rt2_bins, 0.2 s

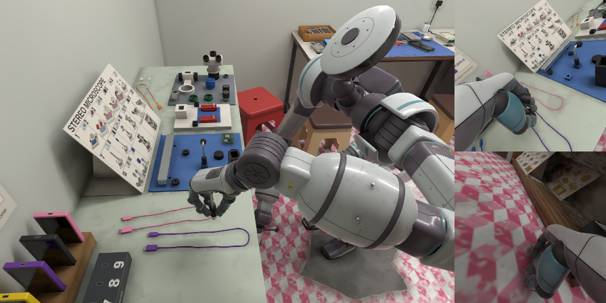R 495 -22 -1, 0 0 -100, 81 59 0, 5, tips 24 40 133, 27 76 135, 9 55 93. L 777 270 914, 0 0 -100, -78 63 0, 6, tips 21 -44 152, 34 -68 154, 8 -71 153. Base. Camera 881 694 1478, -24 -72 -65, -95 32 -1

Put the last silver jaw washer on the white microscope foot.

0 128 128 127 128 128 128 255 128 132 128 128 125 128 128 128 128 128 128 128 128 128 128 255 128 128 128 128 128 128 128 128 128 128 128 128
